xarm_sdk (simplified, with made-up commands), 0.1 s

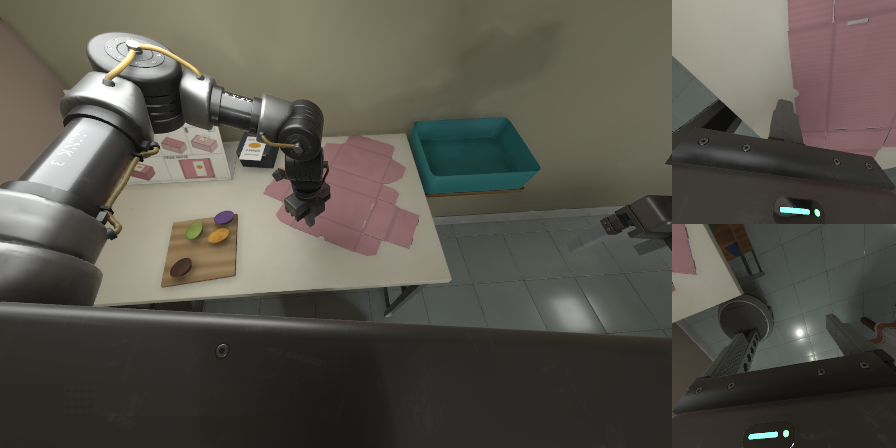R 317 -474 295, 0 0 -100, 0 -100 0, 110. L 451 92 107, -9 3 -100, 74 -67 -9, 0. Base. Head 3 60. Camera 116 3 682, 50 3 -87, 5 -100 0
right.set_servo_cartesian([316.9, -474.2, 294.9, -180.0, 0.0, 0.0])
right.set_gripper_position(850)
left.set_servo_cartesian([450.9, 92.1, 107.4, -175.0, 1.9, 47.8])
left.set_gripper_position(0)
base.move(0.0, 0.0, 0.0)
head.move(2.9, 60.1)

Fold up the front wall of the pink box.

right.set_servo_cartesian([317.3, -474.2, 294.9, -180.0, 0.0, 0.0])
left.set_servo_cartesian([449.8, 100.9, 89.3, -173.8, 0.3, 66.3])
left.set_gripper_position(3)
